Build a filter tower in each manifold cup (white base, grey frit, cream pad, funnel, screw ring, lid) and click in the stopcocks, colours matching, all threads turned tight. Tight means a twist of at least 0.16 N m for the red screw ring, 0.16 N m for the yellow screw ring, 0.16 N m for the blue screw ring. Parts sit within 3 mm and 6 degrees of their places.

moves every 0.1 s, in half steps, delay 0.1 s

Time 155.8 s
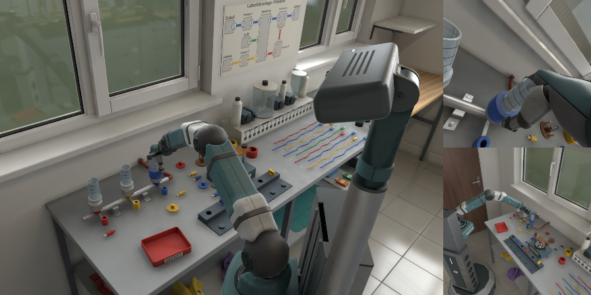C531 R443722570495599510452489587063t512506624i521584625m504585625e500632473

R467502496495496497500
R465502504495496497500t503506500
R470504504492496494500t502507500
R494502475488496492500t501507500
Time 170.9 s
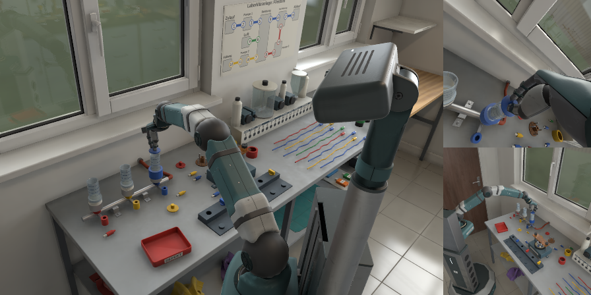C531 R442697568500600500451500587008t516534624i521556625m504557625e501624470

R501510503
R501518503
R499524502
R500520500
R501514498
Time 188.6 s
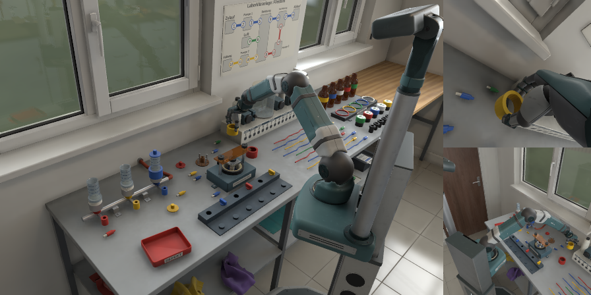C531 R526717661500600500456500590054t515511624i522580625m504580625e576622567

R491400491
R481420480500496500500
R461448460500492500500
R444470441498488499500
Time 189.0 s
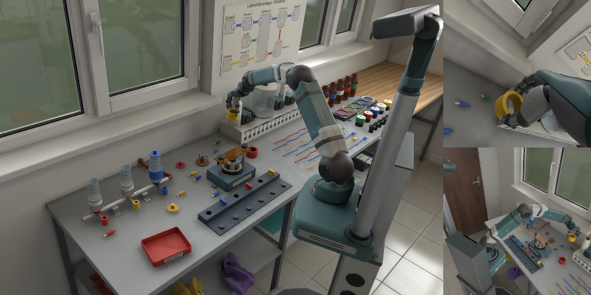C531 R524696659500600500455500589054t515511624i522580625m504580625e578613561

R429484425498484499500
R423490418500482500500
R420492415500480500500
R419492414500480500500
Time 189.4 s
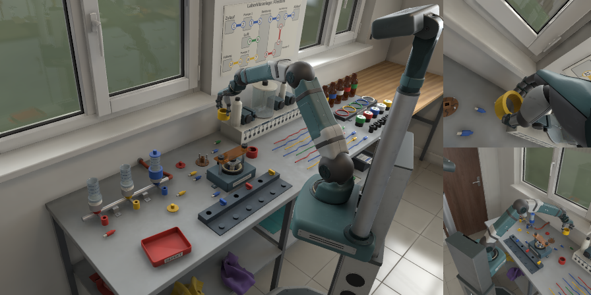C531 R511691645500600500446500584054t515511624i522580625m504580625e575608553

R417492413500480500500
R417490413500482500500
R419490414498482499500
R419492412498480499500
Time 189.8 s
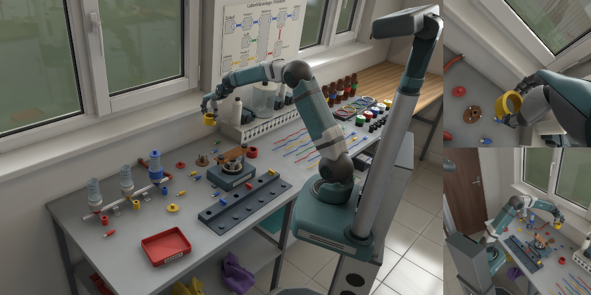C531 R495689628500600500434500576054t515511624i522580625m504580625e570605546

R418492411500480500500
R418492411499480502500
R417490413499480502500
R419492414500480500500
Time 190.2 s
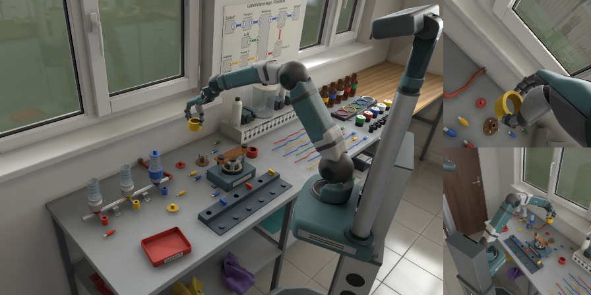C531 R478688610500600500424500565054t515511624i522580625m504580625e565604539

R419492414500480500500
R419490412499482502500
R419490412499482502500
R419492412500482500500
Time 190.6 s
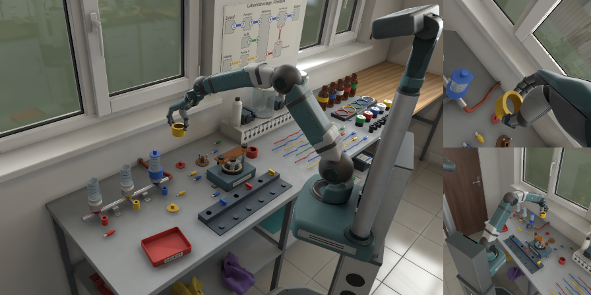C531 R462686592500600500416500554054t515511624i522580625m504580625e559606534

R418492411500480500500
R419496412500482500500
R419498412499482502500
R421504413499484502500
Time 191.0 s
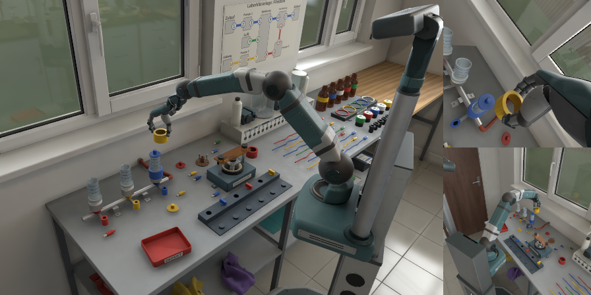C531 R445684574501600500409500542054t515511624i522580625m504580625e551611529

R421510413500484500500
R420514415500484500500
R422516416500484500500
R427518420499486502500
